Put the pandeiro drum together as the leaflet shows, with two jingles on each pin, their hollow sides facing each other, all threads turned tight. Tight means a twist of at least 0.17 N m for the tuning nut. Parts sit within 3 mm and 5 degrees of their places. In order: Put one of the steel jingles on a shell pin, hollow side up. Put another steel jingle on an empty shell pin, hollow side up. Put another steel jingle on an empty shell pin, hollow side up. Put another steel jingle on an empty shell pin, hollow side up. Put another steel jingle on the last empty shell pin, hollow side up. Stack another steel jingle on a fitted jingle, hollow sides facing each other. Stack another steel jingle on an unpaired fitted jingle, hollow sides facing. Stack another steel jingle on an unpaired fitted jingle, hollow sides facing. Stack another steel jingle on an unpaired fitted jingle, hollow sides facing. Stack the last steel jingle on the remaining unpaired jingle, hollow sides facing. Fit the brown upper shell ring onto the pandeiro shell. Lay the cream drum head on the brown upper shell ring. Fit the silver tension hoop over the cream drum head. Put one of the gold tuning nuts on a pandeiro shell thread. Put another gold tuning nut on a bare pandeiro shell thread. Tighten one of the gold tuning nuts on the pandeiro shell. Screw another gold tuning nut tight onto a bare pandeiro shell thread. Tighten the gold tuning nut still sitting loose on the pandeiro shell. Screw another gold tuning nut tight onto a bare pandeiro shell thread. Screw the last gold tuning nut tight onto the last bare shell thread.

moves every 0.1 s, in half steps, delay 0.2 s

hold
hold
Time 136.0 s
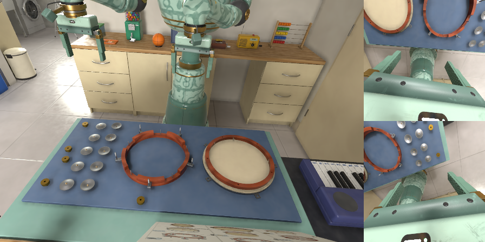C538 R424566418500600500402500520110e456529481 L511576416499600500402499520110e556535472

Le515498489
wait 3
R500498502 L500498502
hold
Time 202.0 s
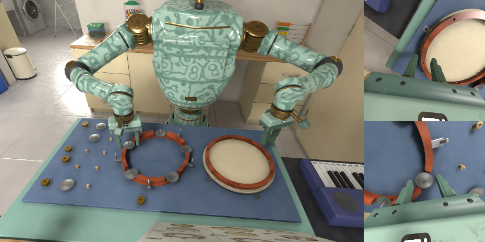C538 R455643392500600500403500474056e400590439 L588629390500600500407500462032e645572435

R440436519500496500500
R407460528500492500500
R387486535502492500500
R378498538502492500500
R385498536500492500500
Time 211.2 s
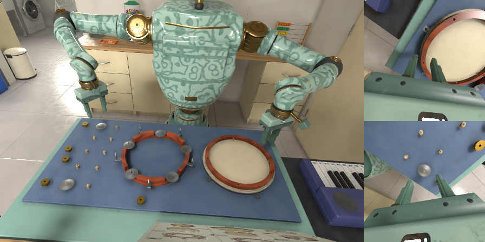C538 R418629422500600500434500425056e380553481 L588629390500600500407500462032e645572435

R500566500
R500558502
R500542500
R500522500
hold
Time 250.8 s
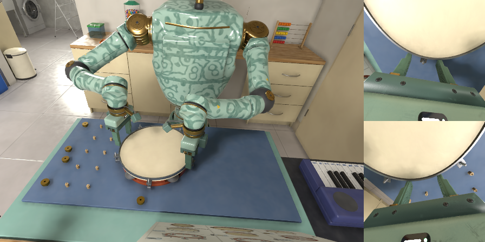C538 R451637394499600500465500406062e399591443 L515636370503600499535500594061e577593405

R496494506 L502494502
R496482506 L504476500
R496468502 L510456501500496502500
R488452497500504500500 L536452507500480502500
R475448490502512500500 L567460514500462502500
R450462478502522500500 L595476520500446502500e598482502
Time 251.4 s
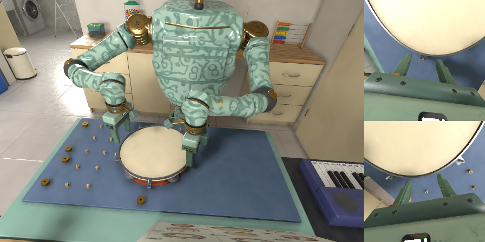C538 R450633395501600499465500406061e397589444 L516631370501600499534500594060e579591404

R428484468500532500500 L608490523502436500500e609488515
R417498465500536502500 L614500524502432500500
R415500463500536502495 L616500524502432500496
R415498463500538502500 L616500526502432500500
R413498461500538502493e496496506 L616500526502432500491
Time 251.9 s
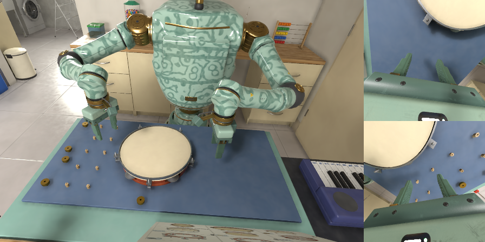C538 R436626388501600500446501416061e393582446 L539626375500600499488501599060e603586406

R413498463500538502500 L616500524500432500500
R417500463500536500494 L616500524500432500495e591482568
R423498465498534502500 L614498524502432500500e582480571
R430498468498532502500 L608498523502438500500
R446500475498524502500 L585500517500452500500
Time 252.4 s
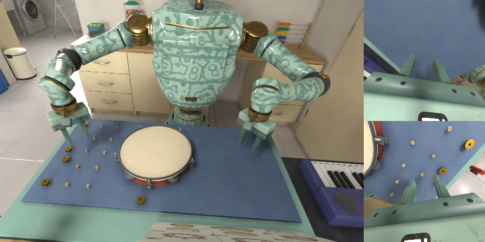C538 R414626378501600501421501438044e392580447 L569626381500600499433501575044e630581420

R463500483500516502500 L557500513500466500500
R483500493 L530500506500482500500
R494500498500502500497 L512498503502494498497
hold
L498500500500500500500
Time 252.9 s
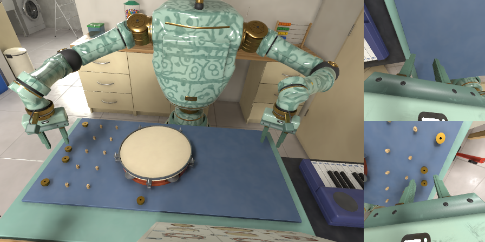C538 R402626373500600501411501454044e393580444 L588626384500600499410500544044e642576433

hold
hold
L500498502
hold
hold
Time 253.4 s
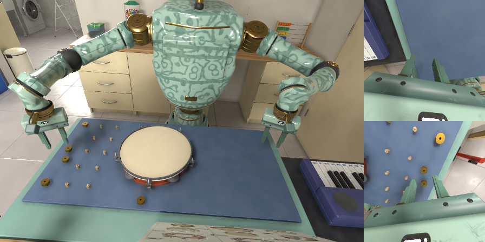C538 R401626373500600501411501454041e393580444 L588626385500600500410500543041e642576433

R502520502
R502544502
R502564502
R502572502498500502500
R502564502
R500548500
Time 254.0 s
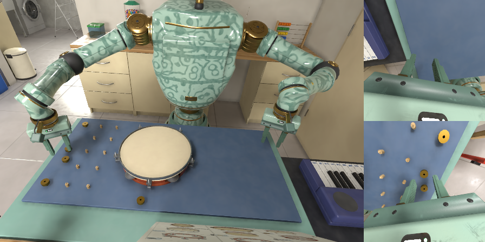C538 R402636373500600501411501454041e394583445 L588626385500600500410500543041e642576433

R498524500
R500508500
hold
hold
R500498502500500500460
hold
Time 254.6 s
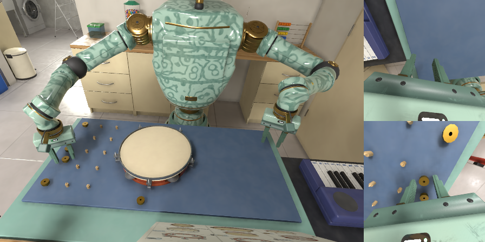C538 R402645373500600500411500454041e395588445 L588626385500600500410500543041e642576433

hold
hold
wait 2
R500472500
R502442500
R510412501500498500500
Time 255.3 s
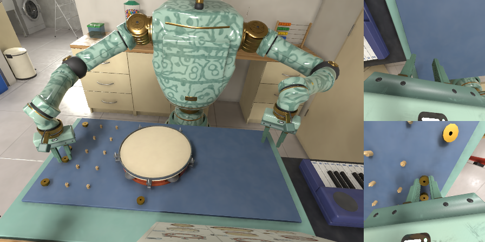C538 R402645373500600500411500454022e395588445 L588626385500600500410500543041e642576433

R526404500500494500500
R566432498502484500500
R607470497502476500500
R629496497502470500500e531520460
R635500495500468498500
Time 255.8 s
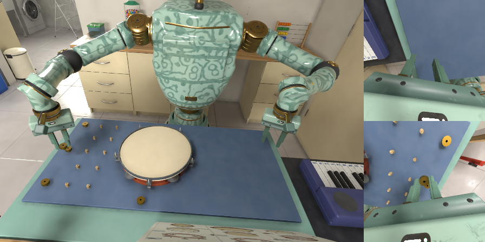C538 R408627373500600499414499450022e393580443 L588626385500600500410500543041e642576433

R635500495500468498500
R633498495500470498500
R633498497500470498500
R631498497500470500500e565514443
R631498497500470500500e575514444
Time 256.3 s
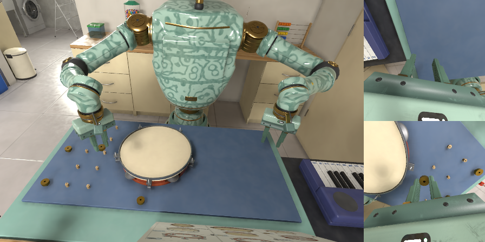C538 R442626371500600500430500428022e404585431 L588626385500600500410500543041e642576433

R633500495500468500500e583512445
R631500495500468498500e587508449
R631500497500470498500e592508454
R633498497498470498500e600506458
R633498497498470500500e607504465
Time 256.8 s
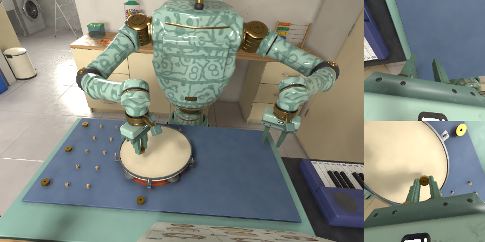C538 R476626370499600501453500412022e423587417 L588626385500600500410500543041e642576433

R629498497498470500500e611502473
R621498496500472498500e610500481
R600500498500476498500
R570498498498484498500
R536498499498492498500
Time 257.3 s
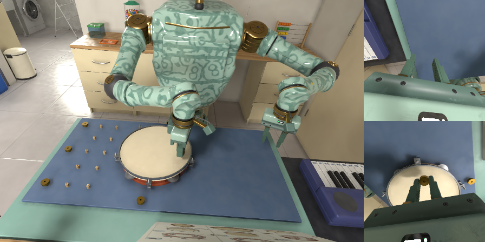C538 R510626369499600501478501402022e451588408 L588626385500600500410500543041e642576433

hold
hold
hold
hold
hold
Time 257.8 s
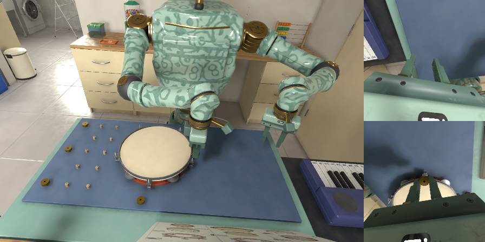C538 R519626369500600500486500401022e460587408 L588626385500600500410500543041e642576433

R494502501
R492504501
R490506501
R490506501
R492508501
R496508502
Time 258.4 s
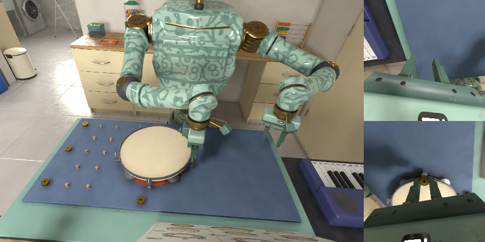C538 R518627369500600500486500401022e459588408 L588626385500600500410500543041e642576433

R498510502
R500510502
R500510500
R500510500
R500510502
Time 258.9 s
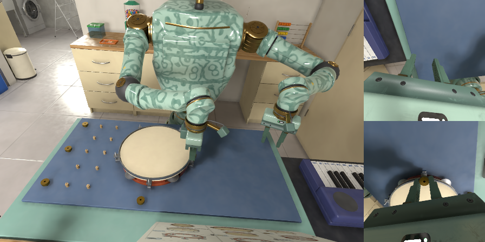C538 R517630369500600500486500401022e458590409 L588626385500600500410500543041e642576433

R500510502
R500510502
R500510500
R500506500
R500504500
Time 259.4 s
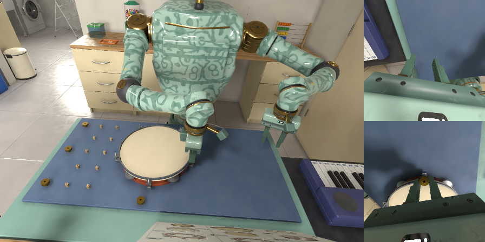C538 R517633369500600500486500401022e458591410 L588626385500600500410500543041e642576433

hold
hold
R500504500500544500500
R500504500500588500500e496496498
R500504500500610500500
R500504500500604502513
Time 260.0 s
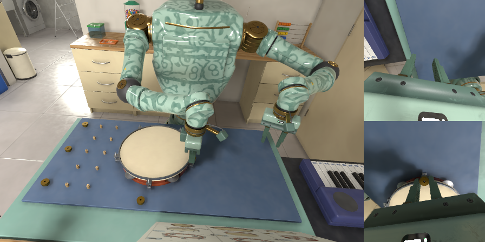C538 R517633369500600500475500403022e458591410 L588626385500600500410500543041e642576433

R500504500500568502500
hold
hold
R500496502
R500484500
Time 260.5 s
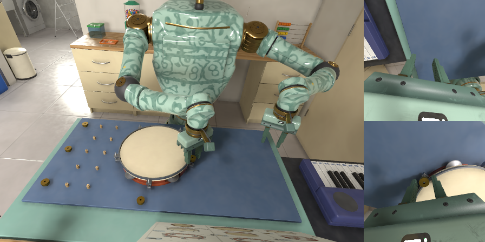C538 R517634369499600500419499441035e457589409 L588626384500600500410500543041e642576433

R500468500
R500462502
R500466502
R500480502
hold
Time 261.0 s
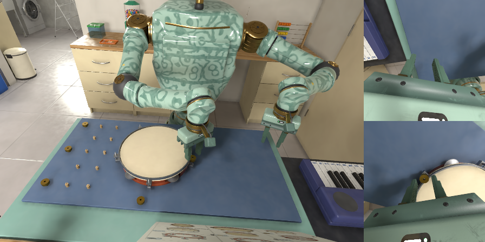C538 R517629369500600500419500441035e457586407 L588626385500600500410500543041e642576433

hold
hold
B502500500
B506500499
B509500498
B511500498
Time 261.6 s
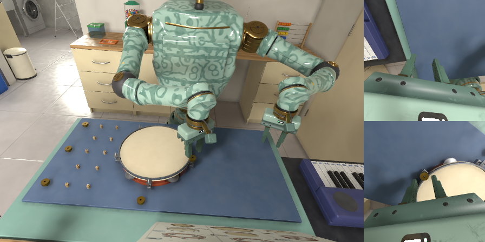C538 R517626369499600500419500441035e456584406 L588626384500600500410500543041e642576432

B509500498
hold
hold
hold
hold
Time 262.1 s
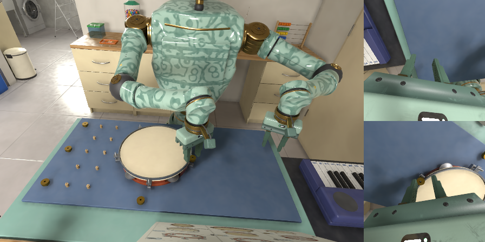C538 R516626364499600500419500442035e456584403 L587626380500600500410500544041e642576428

hold
hold
R479498486500504500500
R454498466500508500500
R428500446500512500500
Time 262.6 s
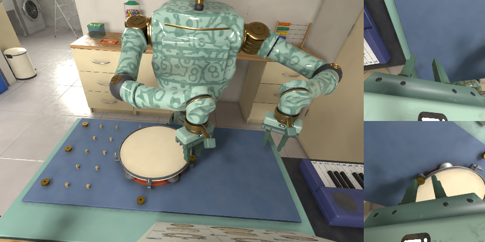C538 R516626365499600500419500442035e456584403 L587626380500600500410500544041e642576428

R413498437500514498500
R403498430498516500500
R401498428498516500505
R403498428498516500500
R409498433500514500503
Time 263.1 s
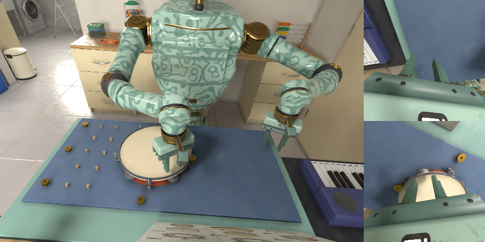C538 R498626351500600500413500450035e448582403 L587626380500600500410500544041e642576428

R430498448498512500500
R451498462498508502500
R473498480498504502500
hold
hold
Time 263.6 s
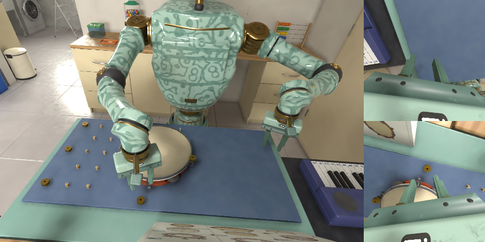C538 R477626336500600501408501461042e447578402 L587626380500600500410500544041e642576428

hold
R502522500
R502546498
R502568500
R502574500
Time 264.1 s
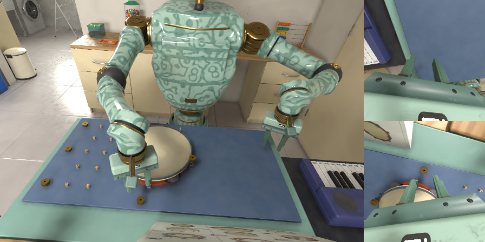C538 R476627335500600500408500461042e447578402 L587626380500600500410500544041e642576428

R500566500
R500548500
R500526500
hold
hold
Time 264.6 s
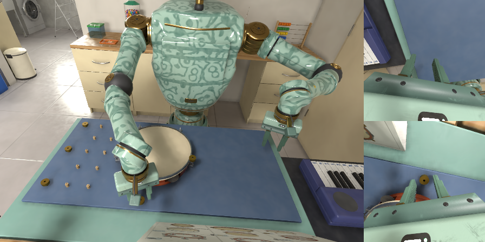C538 R477644335500600500408500461042e452583403 L587626380500600500410500544041e642576428

hold
R500498502
R500498502500500500460
R500498502500500500460
R500498500500500500469
hold
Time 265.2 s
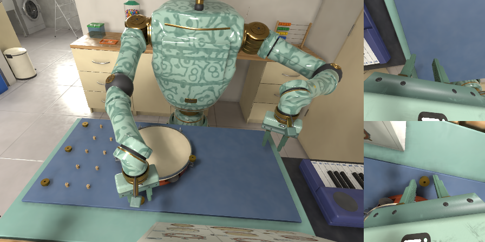C538 R477645335500600500408500461031e452584403 L587626380500600500410500544041e642576428

hold
hold
R500474502
R500448502
R502418504500498500500
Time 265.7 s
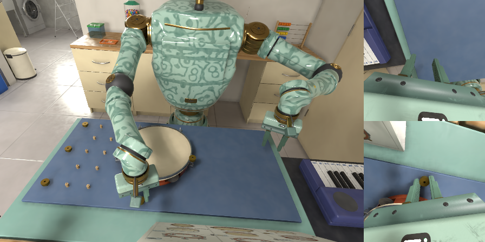C538 R477645335500600500408500461024e452584403 L587626380500600500410500544041e642576428

R507406515500494500500
R520426548500478500500
R535464587502460500500
R543490612502448500500
R547498618504444500500
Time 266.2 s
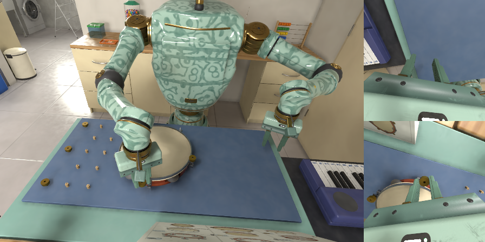C538 R479627341500600498412499452024e444581403 L587626380500600500410500544041e642576428

R549500616504444500500
R551502618504444500500
R549502616504446500500
R549500616504446500500e493512508
R549500618504446500500e504514504
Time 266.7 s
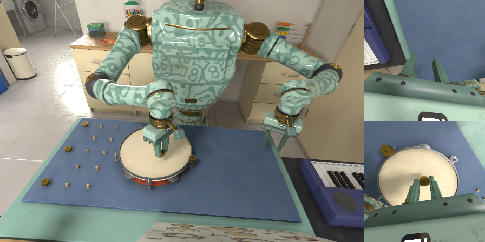C538 R491626370500600498445498416024e432588409 L587626380500600500410500544041e642576428

R549502616504446500500e512512501
R547500614502446500500e520508498
R546500608502448500500e527506494
R535500587502458500500e527506494
R525500562502470500500
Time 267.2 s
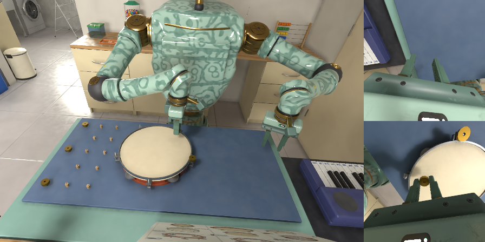C538 R504626399500600499490499401024e434590410 L587626380500600500410500544041e642576428

R513500533
hold
hold
hold
R498500502
R496504500500498500500
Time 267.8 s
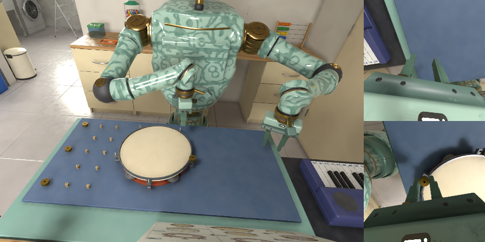C538 R508626410500600500507500400024e438591409 L587626380500600500410500544041e642576428

R492506499
R490506499
R490506499
R494508500
R498510500
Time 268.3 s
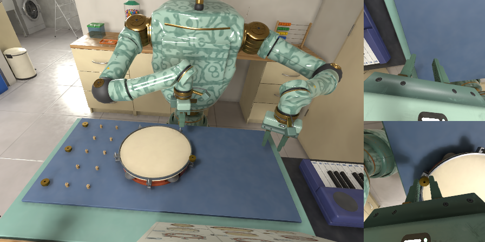C538 R506627410500600500508500400024e437592410 L587626380500600500410500544041e642576428

R500510502
R500510502
R500510500
R500510500
R500510502
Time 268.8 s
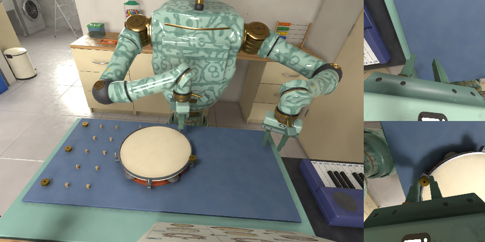C538 R506630410500600500508500400024e436594411 L587626380500600500410500544041e642576428

R500510502
R500510500
R500510500
hold
R500502502
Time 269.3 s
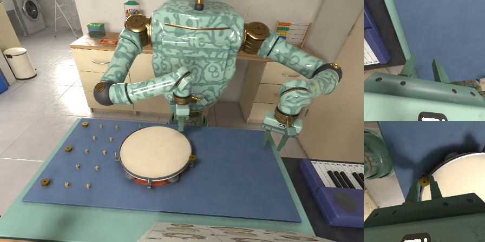C538 R506633409500600500508500400024e436597413 L587626380500600500410500544041e642576428

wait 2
R500502502500546500500e498498498
R500502502500590500500
R500502502500612500500e493476487
R500502502500604500511
R500502502500568500500
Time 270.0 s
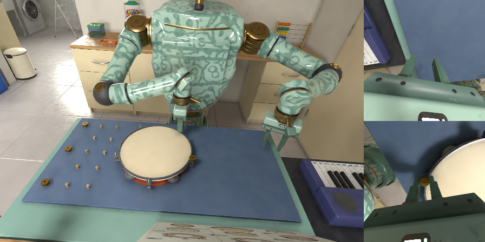C538 R506634409500600500478500402024e435596412 L587626380500600500410500544041e642576428

hold
hold
R500494500 L498498500
R500474500 L486500499500494500500
R492456501500498500500 L470500496500488500500
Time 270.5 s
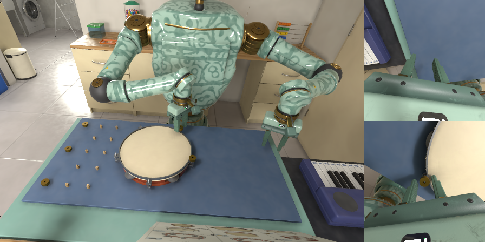C538 R506634410500600500434500425035e435592410 L587626380500600500410500544041e642576428

R454460504500488500500e458474505 L450498494500482500500
R411474507500476500500e415492534 L435498491500476500500
R385490511502468500500e391504560 L423498490500472500500
R377498512500464500500e386506579 L421500490500470500500
R377502513500464502500e389504592 L421500490498470500500
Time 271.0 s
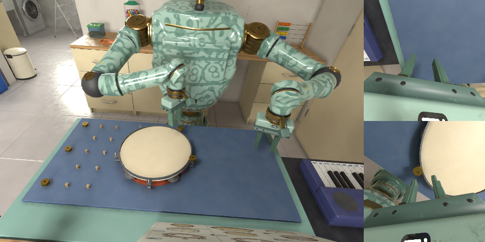C538 R497626410500600499440500420035e426587411 L578626378500600500405500533041e636577421

R377500513500464502500e396498602 L419498490498470502500
R375500512502462502500e403490613 L417498488500470502500
R373502514502462502500e412480622 L417498487500470502500
R372502516500464502500 L417498487500468500500
R374500518500464502503 L419500490500468500500
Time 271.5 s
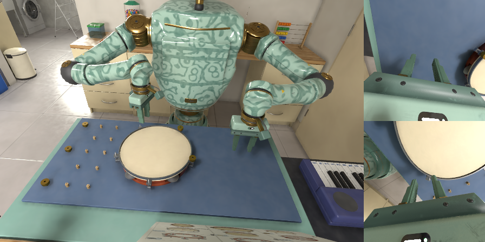C538 R466626413501600500469500405035e398587436 L557626375500600500400500506041e622578408

R376500520500464502500 L419498490498470502500
R378500523500464502505 L419498490498470502500
R380498523500464502500 L419498488498470502500
R378496523500464500500 L419500488500470502500e423498478
R380496521498464500500 L429500490500472500500e431500485
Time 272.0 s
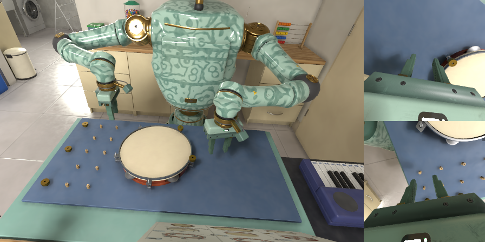C538 R434627418501600500500500400040e381568468 L535626372500600500403500478041e603575398

R386498519498466500500 L438500491500476500500
R410498517498472500500 L452498494498482502500
R437498513500480500503 L466498495498488502500
R467498507
L496500500
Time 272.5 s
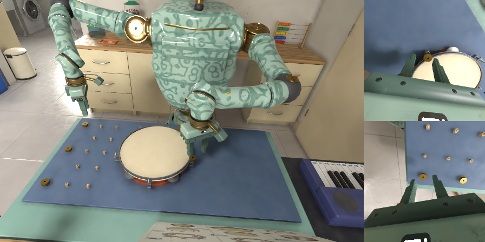C538 R404626422501600500529500404040e382538484 L518626370501600500410501456041e586574394

hold
hold
hold
hold
hold
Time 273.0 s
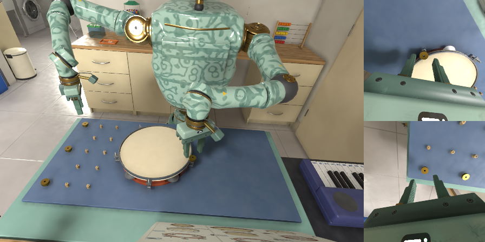C538 R400626423500600500533500406043e383537485 L516626369500600500411500454041e584574394

hold
R500522500 L500506502
R500546500 L500516502
R500566500 L500526502
R500572500 L502526502
R500566500 L502522502
R502548500 L500516500
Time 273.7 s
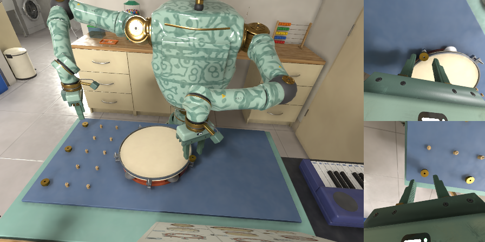C538 R400634423500600500533500406043e382542482 L516629369500600500411500454041e584576394

R500526500 L500508500
hold
hold
R502498502500500500460 L500500502500500500460
R500498502500500500460 L500500502500500500460
